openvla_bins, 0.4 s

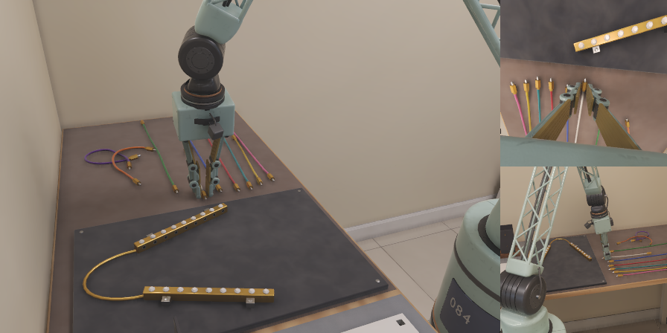R -113 48 987, -7 79 61, -95 13 -28, 16. Base. Camera 547, 2 -87 -48

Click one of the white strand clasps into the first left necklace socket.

127 127 128 128 128 128 2 128 128 128
